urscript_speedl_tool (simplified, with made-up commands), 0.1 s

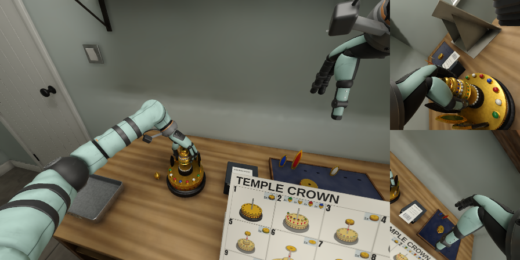R 227 136 270, 0 100 0, 26 0 97, 81, tips 13 -10 103, 18 89 104, 3 90 105. L -50 456 449, 0 100 0, -97 0 25, 42, tips 13 -10 105, 20 -65 106, 5 -65 105. Base. Head 15 31. Camera 597, -1 59 81, 100 2 0

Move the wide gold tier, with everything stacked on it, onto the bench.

right: speedl(in_tool([0.000, 0.000, 0.000, 0.00, 0.00, 0.00]), a=5)
right: rq_move(0)
right: set_thumb([0.000, 0.000, 0.000])
right: set_index([0.000, 0.000, 0.000])
right: set_middle([0.000, 0.000, 0.000])
left: speedl(in_tool([0.000, -0.001, -0.120, 0.00, 0.00, 0.00]), a=5)
left: rq_move(169)
left: set_thumb([0.000, 0.000, 0.000])
left: set_index([0.000, 0.000, 0.000])
left: set_middle([0.000, 0.000, 0.000])
set_base([0.000, 0.000, 0.00])
set_head([0.00, 0.00])
